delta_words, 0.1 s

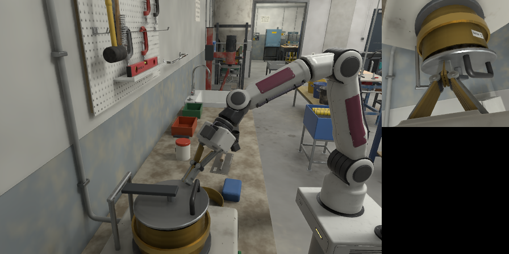R -8 417 635, -56 71 -44, 62 0 -78, 0. Camera 1540, 0 37 93, 100 0 0

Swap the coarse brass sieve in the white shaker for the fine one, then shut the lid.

R down 7 tipaway 1
